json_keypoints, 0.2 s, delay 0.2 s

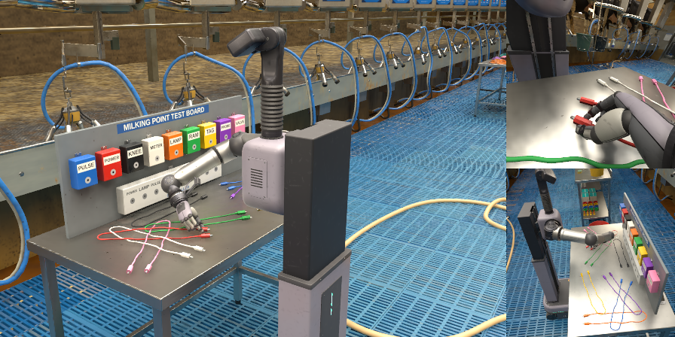R 348 -16 812, -53 -34 -78, -54 84 0, 5, tips 14 27 105, 13 52 106, 5 37 63, -8 34 55. Base. Camera -728 1193 1530, 55 -78 -30, -82 -58 0
{"arm": {"points": [412.2, 24.7, 904.6, 355.1, -26.6, 811.6, 341.6, -5.7, 811.6], "thumb": [14.0, 26.7, 105.0], "index": [13.3, 51.9, 106.0], "middle": [5.1, 36.7, 62.7], "ring": [-8.4, 33.7, 55.2]}, "base": [0.0, 0.0, 0.000]}

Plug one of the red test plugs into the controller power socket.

{"arm": {"points": [411.9, 23.4, 901.4, 353.6, -26.1, 808.4, 342.7, -9.3, 808.4], "thumb": [15.8, 52.6, 92.9], "index": [17.3, 26.6, 93.2], "middle": [5.1, 36.7, 59.7], "ring": [-8.4, 33.7, 53.2]}, "base": [-0.2, -0.1, 0.000]}
